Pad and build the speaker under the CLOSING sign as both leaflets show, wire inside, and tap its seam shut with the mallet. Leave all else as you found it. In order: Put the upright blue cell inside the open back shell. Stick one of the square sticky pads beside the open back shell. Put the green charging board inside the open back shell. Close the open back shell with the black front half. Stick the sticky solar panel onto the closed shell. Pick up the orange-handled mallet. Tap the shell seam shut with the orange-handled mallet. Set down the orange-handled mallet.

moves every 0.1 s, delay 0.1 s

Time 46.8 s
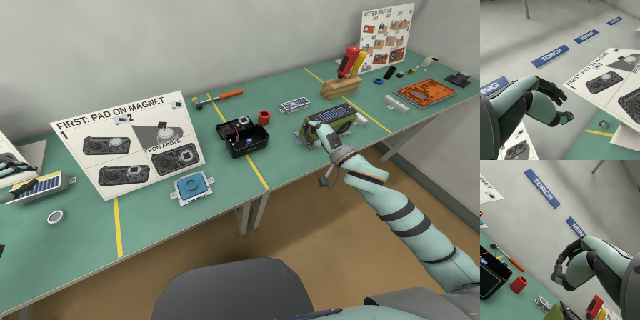C554 R550596347463557573474418551000t514533590i517542591m505537557e614603244 L374595306513558581490582443023t513479605i520443606m506443606e376574189 E492547

L495501498 B499529526
B499536533
B498542539
B497548544
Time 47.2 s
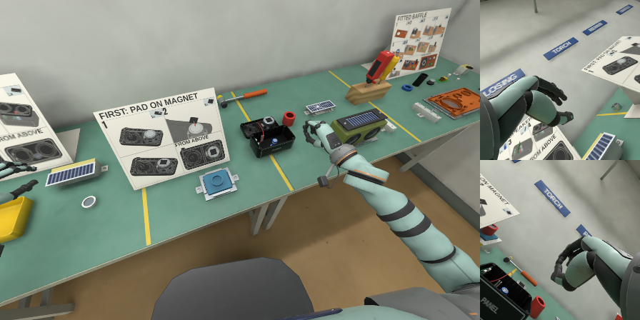C554 R550596347464557574474418551000t514533590i517542591m505537557e617603243 L374596306513558581490582443023t513479605i520443606m506443606e378574190 E492547

B497554549
Rt501502500i500498500 B497558554
B496562558
Ri500498499 B496566560
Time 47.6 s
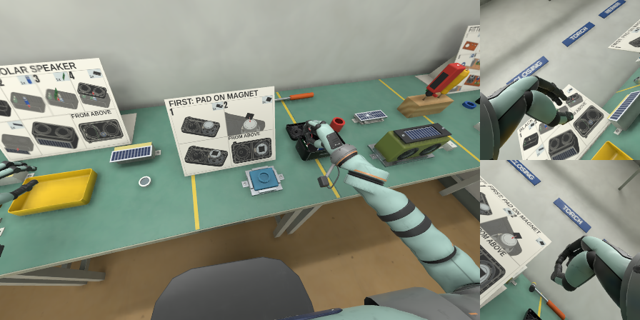C554 R550596347464557573474418551000t514533590i517542591m505537557e618602242 L374596305513558581490582443023t513479605i520443606m506443606e379574191 E492547

Rt500502499 B496568562
B495569564
B495569564
B495569563
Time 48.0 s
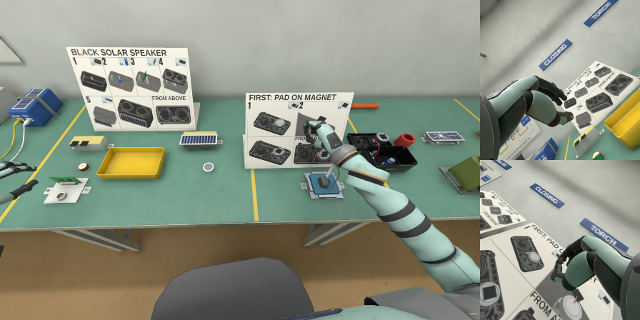C554 R551596347464557574474418551000t514533590i516542591m505537557e619602241 L375596305514558581491582443023t513479605i520443606m506443606e380574191 E492547

B496568562
B496566561
B496563558
B496560555
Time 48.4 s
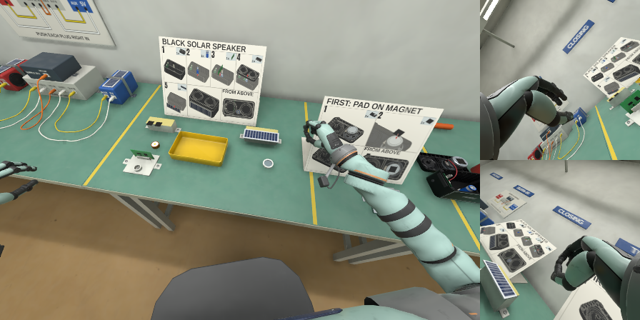C554 R551596347464557574474418551000t514533590i516542591m505537557e619603242 L375596305514557581491582443023t513479605i520443606m506443606e380574191 E492547

B497555551
B497550545
Rt500501499i500499499 B498544540
B498538535
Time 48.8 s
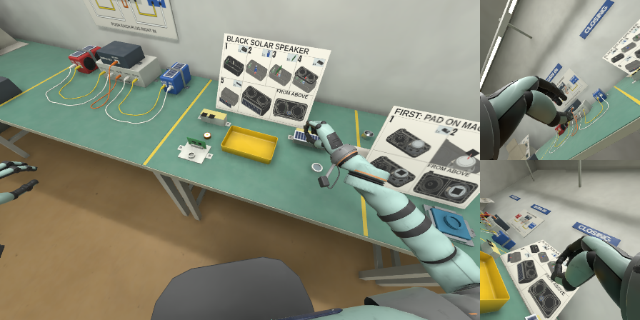C554 R551596347464557574474418551000t514533590i516542591m505537557e618603243 L375596306514557581491582443023t513479605i520443606m506443606e379574190 E492547

B499531529
B499523521
B499516515
B500508508
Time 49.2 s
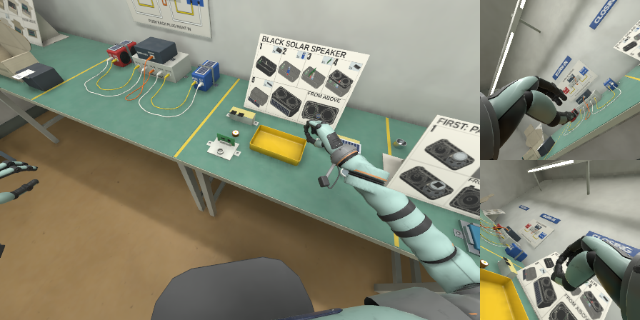C554 R551596347464557574474418551000t514533590i516542591m505537557e617602244 L375596306514557581491582443023t513479605i520443606m506443606e378574189 E492547

hold
hold
hold
hold
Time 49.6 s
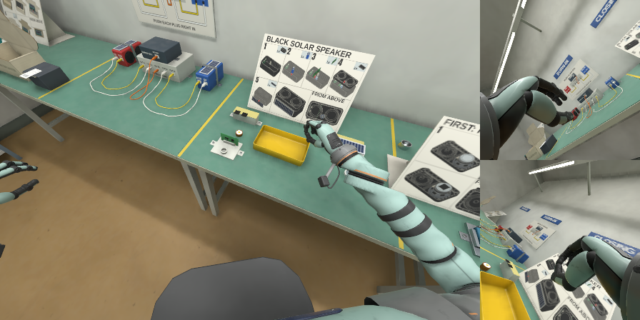C554 R551596347464557574474418551000t514533590i516542591m505537557e614602244 L375596306513557581490582443023t513479605i520443606m506443606e376574188 E492547

hold
Rt501501501i500500502m500499501
Rt501493508i498510510m500498509
Rt501479514i497528515m499505529
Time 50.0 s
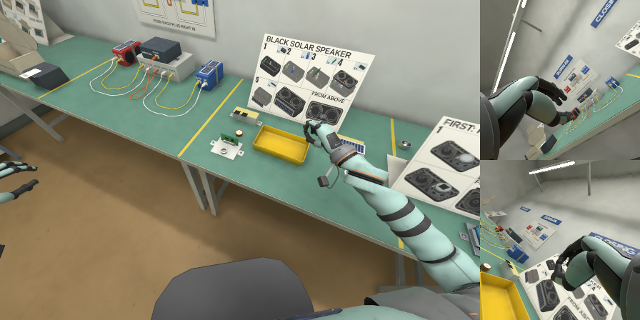C554 R551596347464557574474418551000t514533591i516543593m505536558e615603245 L375596306514557581491582443023t513479605i520443606m506443606e377574188 E492547

Rt498465513i500539511m497536545
Rt499464506i503534503m499548537 L501498499
Rt499478500i503519497
Rt499489498i502508498
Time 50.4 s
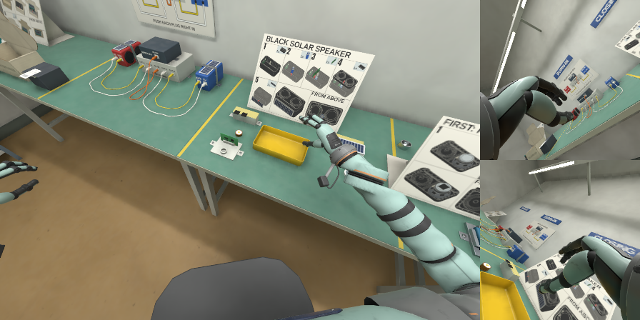C554 R551596347464557574474418551069t514496605i516584606m504572605e614603244 L375596306514557581490582443023t513479605i520443606m506443606e376574188 E492547

Rm500513499
Ri501501500
hold
hold
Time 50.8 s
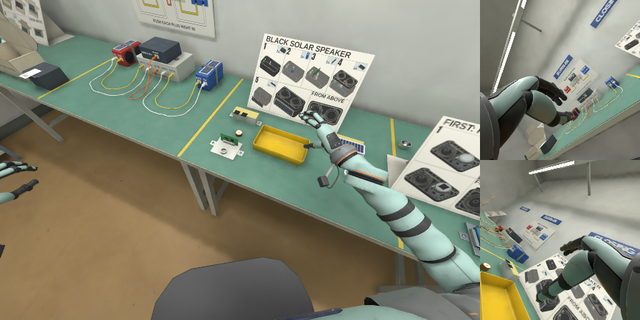C554 R551596347464557574474418551081t513490603i518589604m504589605e614603244 L375596306514557581490582443023t513479605i520443606m506443606e376574188 E492547

R508494504497503500500t500502501i500497501m500497500
R516490510493506500500t500507501
R517489514490509500500t500507501i500496501m500494500
R514489517488512500500i500492500m500492500
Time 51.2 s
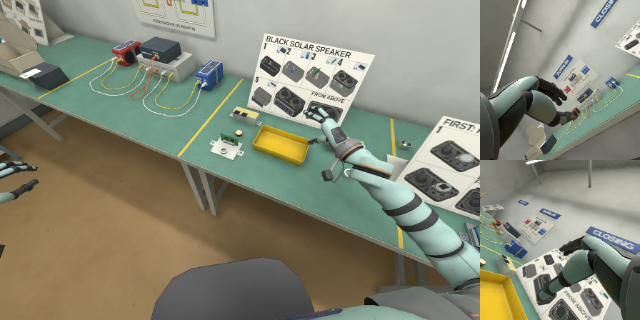C554 R555594351468562571477422558081t513493604i518587605m504587605e616600247 L375596306514557581490582443023t513479605i520443606m506443606e376574188 E492547

R508490517487512500500t500509500i500493500m500494500
R501492516487512499500t500509500i500494499m500493500
R494495516487513499500i500495500m500495500
R489497515486513500500t500505498i500493500m500493500
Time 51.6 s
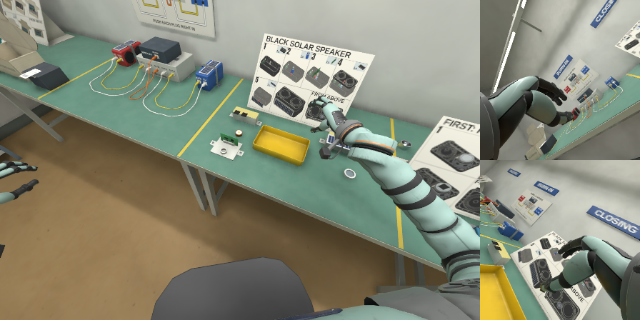C554 R557591358481576562489435576061t513504605i518577605m504578605e616597259 L375596306513557581490582443023t513479605i520443606m506443606e376574188 E492547

R483500513486512500500t500509499i500489500m500489500
R476502512487512499500t500506500i500493500m500488500
R469505512487513499500t500510500i500491500m500488500
R463508511486513499500t500506500i500493500m500494500
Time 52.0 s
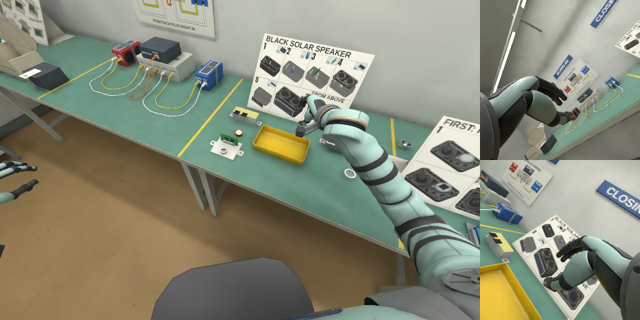C554 R549593364491587548505453588043t513511604i518568605m504566605e603601276 L375596306513557581490582443023t513479605i520443606m506443606e376574188 E492547

R458510510487512499500t500510500i500489500m500495500e440506535
R454512508488511500500t500509500i500495500m500495500e438502528
R452513507488511500500t500503500i500495500e437500522
R451513506489510499500t500503500i500496500m500495500e438495517
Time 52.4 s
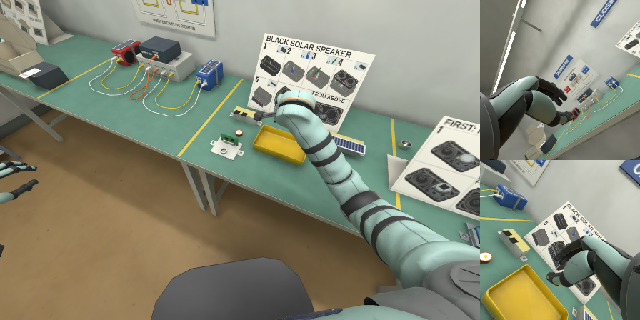C554 R529599368498595530522471593024t513522604i518558605m504559605e577604291 L375596305513557581491582443023t513479605i520443606m506443606e377574187 E492547

R451513504490509499500t500501500i500498500m500499500e444491513
R452514503491508500500t500506499i500496499m500499500e455484513
R453515503492508500500t500499500i500499500e459481512
R456516503493507500500t500502500i500497500m500498500
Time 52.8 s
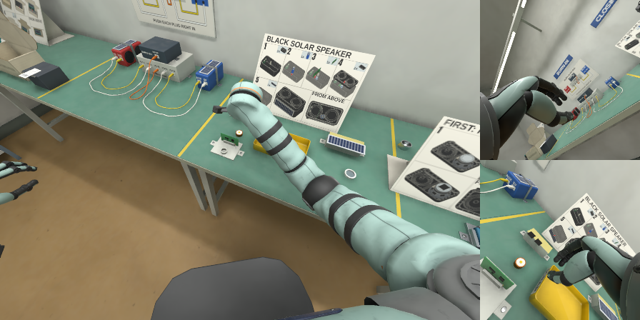C554 R507606370502599515534485593018t513525604i518554605m504556605e552600298 L375596305514557581491582443023t513479605i520443606m506443606e377574187 E492547

R463519501495505501500t500499500i500501500
R473521500496504501500t500503500i500499500m500499500
R487522500t500500501i500501500
R498521500t500499500
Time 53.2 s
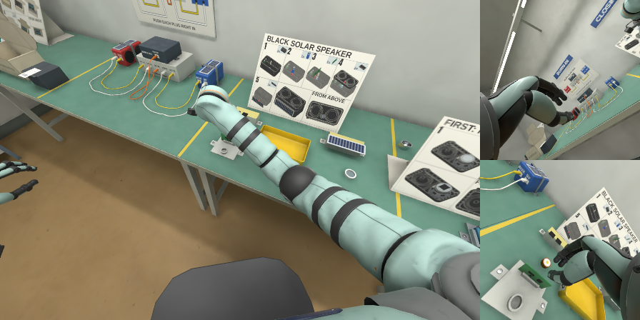C554 R492615370504600506542493591016t513525604i518553605m504554605e537593300 L375596305514557581491582443023t513479605i520443606m506443606e377574187 E492547

R502516500i500501500
R502509499
hold
hold
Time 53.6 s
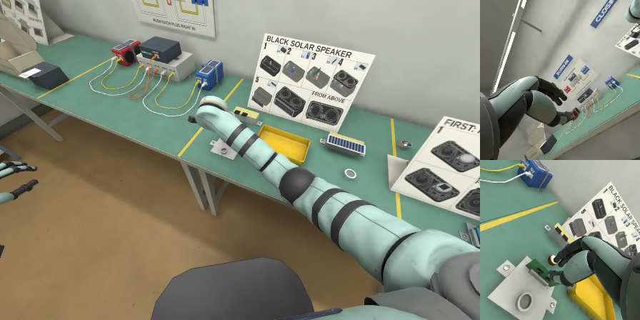C554 R492621370503600506542493591018t513524604i518554605m504554605e537594299 L375596305514557581490582443023t513479605i520443606m506443606e377574187 E492547

hold
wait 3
R501499500
R501499501
R501499500
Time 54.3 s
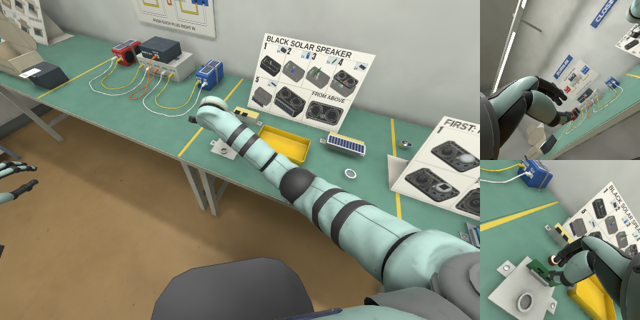C554 R492621371503600506542493591018t513524604i518554605m504554605e537594299 L375596305514557581491582443023t513479605i520443606m506443606e377574187 E492547

hold
hold
R502502498
R502506497
R501508498
